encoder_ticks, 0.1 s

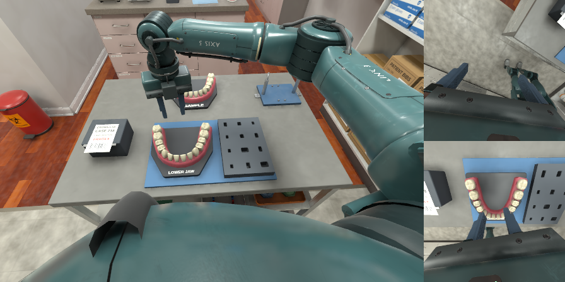R joints 86 19 -87 79 -94 91 63, 513 -58 1036, -1 0 -100, -5 -100 0, 39. L joints -3 110 7 107 110 -88 19, 366 443 1153, 0 0 -100, 0 -100 0, 110. Torso joints 486. Base. Head -20 52. Camera 100 -25 1407, 58 -21 -79, -34 -94 0
3022,2262,1063,2952,978,3085,2769,39,2017,3294,2125,3269,3296,1050,2260,110,486,0,0,2048,1824,2637

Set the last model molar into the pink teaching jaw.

done
